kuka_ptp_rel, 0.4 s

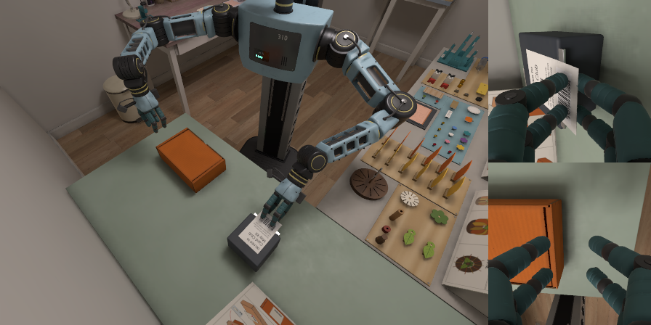R joints 79 58 -74 92 -90 91 -39, 519 -286 137, 4 13 -99, -30 -94 -14, 36, tips 19 -26 131, 19 26 131, -19 26 131, -19 -26 131. L joints 64 58 -79 98 -135 37 -139, 637 241 81, 74 -21 -64, -62 17 -77, 3, tips 18 9 132, 19 -9 132, -19 -9 132, -19 9 132. Torso joints 657. Base. Camera 921 295 752, -52 -27 -81, -46 89 0

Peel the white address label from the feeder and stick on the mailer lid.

R: GRIP(35.9)
L: PTP_REL {A1 0.55, A2 0.01, A3 0.08, A4 -0.06, A5 0.84, A6 0.35, A7 -0.60}
L: GRIP(0.0)
L: SET_thumb({thumb_x 0.0, thumb_y -6.3, thumb_z -4.1})
L: SET_index({index_x 0.0, index_y 11.3, index_z -7.5})
L: SET_middle({middle_x 0.0, middle_y 11.2, middle_z -7.5})
L: SET_ring({ring_x 0.0, ring_y -9.6, ring_z -6.1})
